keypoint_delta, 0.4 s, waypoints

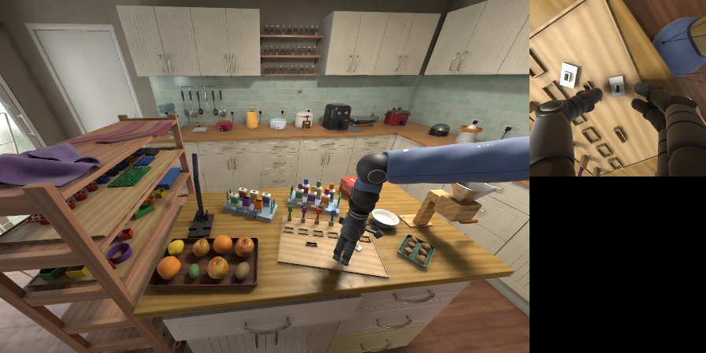R 304 586 442, -1 100 -2, -64 -2 -76, 50, tips 0 -37 176, 15 35 178, -15 36 178. Base. Head -5 30. Camera 641, 0 50 87, 100 0 0

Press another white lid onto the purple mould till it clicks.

R502500499496501509504501491t500500500i500500500m500500500 B500500500 E501500
